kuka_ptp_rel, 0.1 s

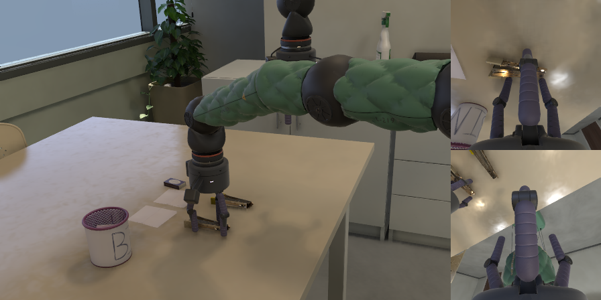R joints 9 24 14 90 -25 52 7, 545 -298 211, 0 0 -100, 0 -100 0, 102. L joints -21 94 -3 30 -21 67 -27, 676 -117 14, 0 0 -100, -84 -54 0, 62. Torso joints 214. Camera 236 725 548, 40 -84 -36, -91 -41 -5

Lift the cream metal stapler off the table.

L: GRIP(26.0)
